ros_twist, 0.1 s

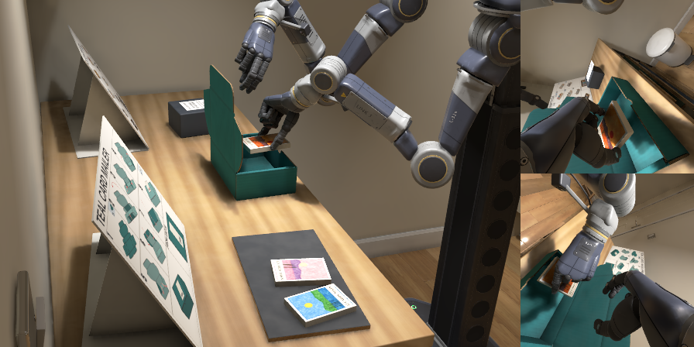R 538 -106 1086, 48 -8 -87, 15 99 -1, 47, tips 15 16 125, 24 77 126, 6 78 125, -10 40 66, -21 39 60. L 492 -46 957, 50 4 -87, -7 100 0, 43, tips 16 -13 125, 15 -97 126, 6 -45 63, -10 -42 56, -22 -41 51. Base. Camera 937 1324 1544, -27 -86 -43, -96 28 3

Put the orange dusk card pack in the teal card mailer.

right_twist: {linear: {x: 0.001, y: -0.003, z: -0.001}, angular: {x: 0.00, y: 0.00, z: 0.00}}
right_gripper: {position: 0.047}
right_thumb: {thumb_x: 0.000, thumb_y: 0.000, thumb_z: 0.000}
right_index: {index_x: 0.000, index_y: 0.000, index_z: 0.000}
right_middle: {middle_x: 0.000, middle_y: 0.000, middle_z: 0.000}
right_ring: {ring_x: 0.000, ring_y: 0.000, ring_z: 0.000}
right_little: {little_x: 0.000, little_y: 0.000, little_z: 0.000}
left_twist: {linear: {x: 0.059, y: -0.157, z: -0.048}, angular: {x: 0.00, y: 0.00, z: 0.00}}
left_gripper: {position: 0.028}
left_thumb: {thumb_x: 0.000, thumb_y: 0.000, thumb_z: 0.000}
left_index: {index_x: 0.000, index_y: 0.000, index_z: 0.000}
left_middle: {middle_x: 0.000, middle_y: 0.000, middle_z: 0.000}
left_ring: {ring_x: 0.000, ring_y: 0.000, ring_z: 0.000}
left_little: {little_x: 0.000, little_y: 0.000, little_z: 0.000}
cmd_vel: {linear: {x: 0.000, y: 0.000}, angular: {z: 0.00}}
